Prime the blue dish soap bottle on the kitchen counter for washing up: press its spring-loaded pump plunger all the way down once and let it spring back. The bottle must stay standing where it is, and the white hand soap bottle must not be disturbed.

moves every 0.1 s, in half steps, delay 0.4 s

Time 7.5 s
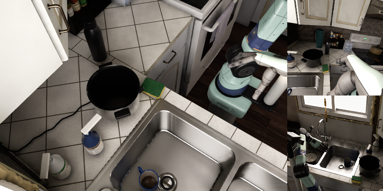C560 R568672360450586490450480584096t515488623i521606624m504606625r487607622l472604602e625653435

hold
Rt507504501i500503499m500501500
Rt537527501i501509496m500509499r500504499
Rt557557487i503525486m500522495r499513495l497504497
Rt548581466i505530479m500538483r497528485l494509493
Rt508585454i504527478m500534480r496530480l490516486
Rt485559465i503515485m501520484l491516485
Rt480530482i501505495m501508492r498509492l495507493
Rt489509495i499500500m500501499l498502497
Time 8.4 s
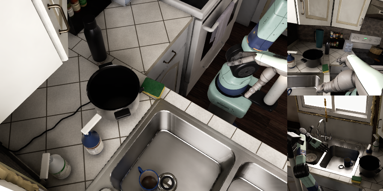C560 R568672360450586490450480584087t554514623i522616620m504618624r487612620l471605602e625653435

Rt496494506i493476518m499480515r500489509l499498501
Rt493478512i491442526m499425519r502448521l502477512
Rt482465511i493422518m501400483r506409498l510438506
Rt469458500i498441505m503423454r507417458l515426475
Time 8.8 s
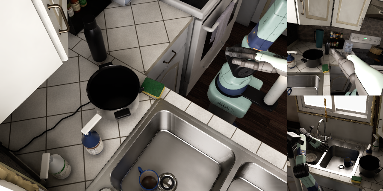C560 R568672360450586490450480584030t561601576i526639602m505652603r483643600l462619590e625653435

Rt465457495i501467497m502469456r504455451l511452456
Rt469458495i500488498r502490471l507485468
Rt473459492i499493498m500499494r500499492l503499487
Rt474459490m500500498r500500495l501500495
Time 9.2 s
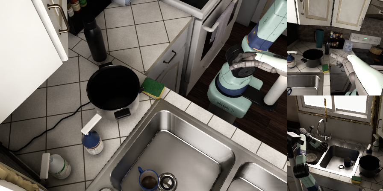C560 R568672360450586490450480584000t556589586i516571629m505557607r488564612l469569604e625653435

R486502498502498499500t475459490i499494498e503502498
R464504494503494500500t486455484i498497499e510502493
R433508491506488501500t490471497i498498499r500500499e520506483
R408512487507484500500t493488499e509502481
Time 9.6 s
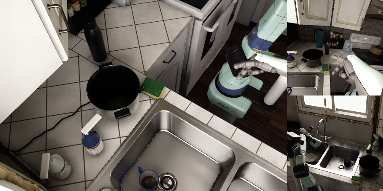C560 R568672360450586490450480584000t552587591i515560628m506543575r490540570l478538563e625653435

R386514485510480500500
R371518481510478500500t497498499i498500500
R364518481511476502500t499499499
R360520479510476500500i498501500
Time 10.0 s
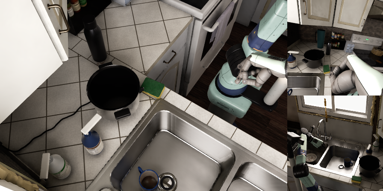C560 R561673358450586490446478582000t529548582i517550625m506543574r490540566l478538560e627654433

R360520479513476501500t498500499
R360524479512476499500i499499500
R360524479511476502500
R363524479510476500500t499500500e386502502
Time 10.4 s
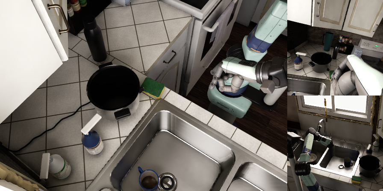C560 R540675356452587490437473573000t524544581i517549625m506543574r490540566l478538560e616651431

R362524478510476503500e390508500
R362526478510476500500i499501500
R362528478511474502500t499500500i500501500
R363530479510474500500
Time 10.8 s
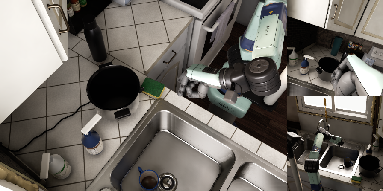C560 R519679353454588490428470563000t522544580i517548625m506543574r490540566l478538560e601650431

R364532481510474503500i500502501
R364534481508476501500t500501500i500502501
R364536481510476503500
R365540478508476501500e398544491
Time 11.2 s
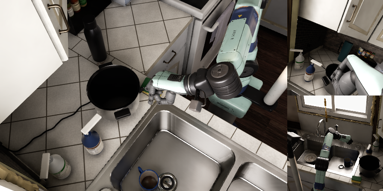C560 R493684349455589489419466548000t521543580i518545624m506543574r490540566l478538560e577653431

R371544481510476503500e404548492
R382546483508478501500
R402544486508480501500
R420542488506484501500
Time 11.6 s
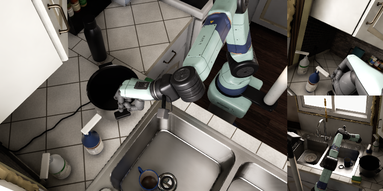C560 R470689345457589488414463534000t521544580i518547624m506543574r490540566l478538560e561659429

R441536490504488502500
R458530493503492500500
R476520497501494502500
hold
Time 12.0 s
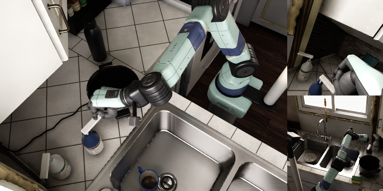C560 R451697343458590487410461520000t521544580i518547624m506543574r490540566l478538560e547666428

hold
R500500500
hold
hold
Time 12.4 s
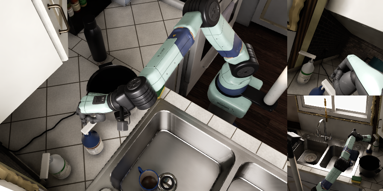C560 R444702341459590487409461515000t521544580i518547624m506543574r490540566l478538560e543669427

R499510498
R496526498
R493540497
R494548499
R499546498
R502544499
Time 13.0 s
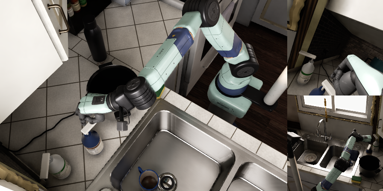C560 R444703341458590486410460515000t521544580i518547624m506543574r490540566l478538560e544669427

R502538499
R502534499
R502534499i499500500
R502530499
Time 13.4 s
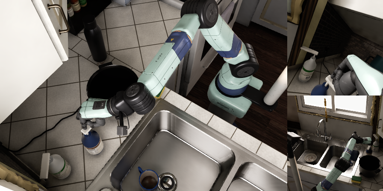C560 R443710341458590486409460515000t521544580i518547624m506543574r490540566l478538560e542670427

R500526500
R500522500
R498522501
R498524501i500497499
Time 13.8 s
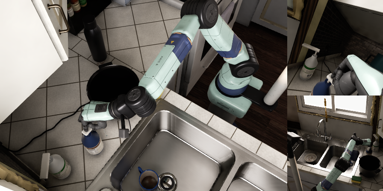C560 R444715341457589486410459515000t521544580i517549625m506543574r490540566l478538560e542670427

hold
Ri500496499
hold
Ri501495498
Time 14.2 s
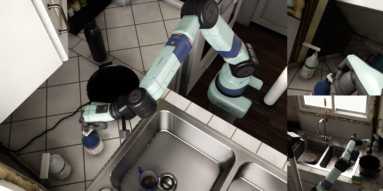C560 R444716341457589486410459515000t521544580i517550625m506543574r490540566l478538560e542670427

hold
Ri500497499
hold
R500520500
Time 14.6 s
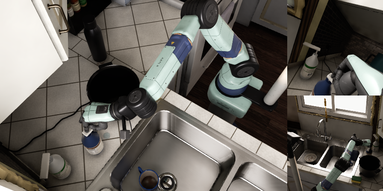C560 R444716341457589486410459515000t521544580i517550625m506543574r490540566l478538560e542670427

R498524501i500497499
R498526501
R498528501
R498530501
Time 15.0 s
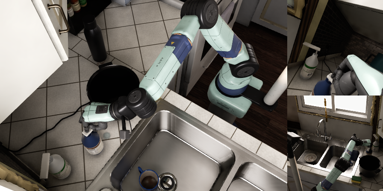C560 R444716341457589486410459515000t521544580i517549625m506543574r490540566l478538560e542670427

hold
Ri501496498
hold
Ri501495498
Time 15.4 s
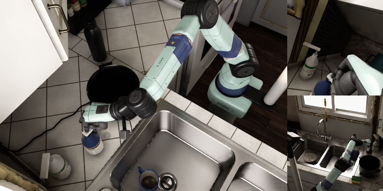C560 R444716341457589486410459515000t521544580i517550625m506543574r490540566l478538560e542670427

R497530500
hold
hold
R499518498
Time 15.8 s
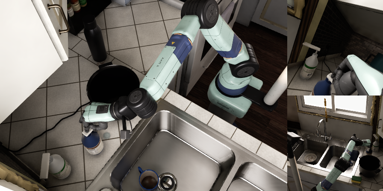C560 R444716341456589486410458515000t521544580i517549625m506543574r490540566l478538560e542670427

R499502498
R500482500i500496498
R503462500
R507446503i500498499
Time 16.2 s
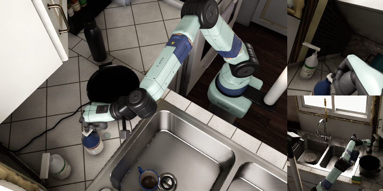C560 R444716341456589486410458515000t521544580i517549625m506543574r490540566l478538560e542670427

R512432506i500498499
R526422516
R544422525i500501500e543470526
R563434537
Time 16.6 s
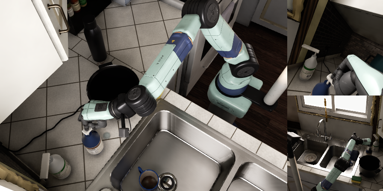C560 R444712341458590486410460515000t521544580i517546624m506543574r490540566l478538560e543669427

R573450541
R576466545i500502501
R569478539
R557486533
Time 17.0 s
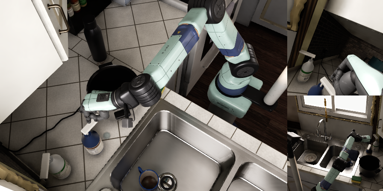C560 R449699344458590486410460515000t521544580i518545623m506543574r490540566l478538560e548666429

R541492523i499502501
R524496513
hold
hold
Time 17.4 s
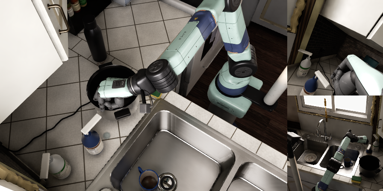C560 R462693352458590486410460515000t521544580i518547624m506543574r490540566l478538560e564657436

hold
hold
hold
hold
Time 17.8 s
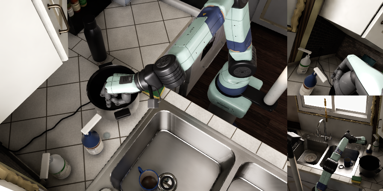C560 R465693353458590486410460515000t521544580i517547624m506543574r490540566l478538560e568656437

hold
hold
hold
hold
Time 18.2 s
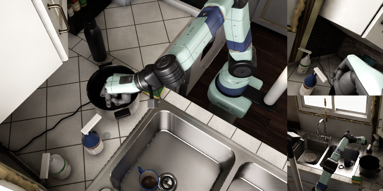C560 R465693353458590486410460515000t521544580i517547624m506543574r490540566l478538560e568656437

hold
hold
hold
hold
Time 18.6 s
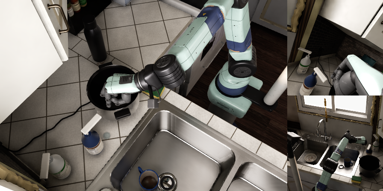C560 R465693353458590486410460515000t521544580i517547624m506543574r490540566l478538560e568656437

hold
hold
hold
hold
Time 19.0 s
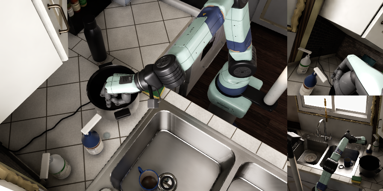C560 R465693353458590486410460515000t521544580i517547624m506543574r490540566l478538560e568656437

hold
hold
hold
hold
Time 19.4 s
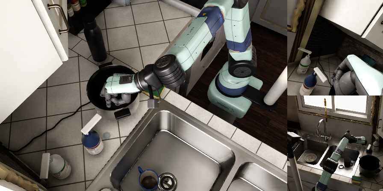C560 R465693353458590486410460515000t521544580i517547624m506543574r490540566l478538560e568656437

done
